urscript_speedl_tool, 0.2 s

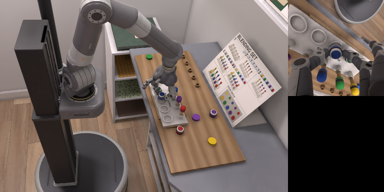R 161 1017 970, -3 100 3, -72 -4 70, 31, tips 0 -29 175, 30 95 176, 0 26 178, -30 106 172. Base. Camera 1098, 5 73 68, 100 -7 0

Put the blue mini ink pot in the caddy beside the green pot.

speedl(in_tool([-0.005, 0.001, 0.021, 0.00, 0.00, 0.00]), a=5)
rq_move(227)
set_thumb([0.000, 0.000, 0.000])
set_index([0.000, 0.000, 0.000])
set_middle([0.000, 0.000, 0.000])
set_ring([0.000, 0.000, 0.000])
set_base([0.000, 0.000, 0.00])
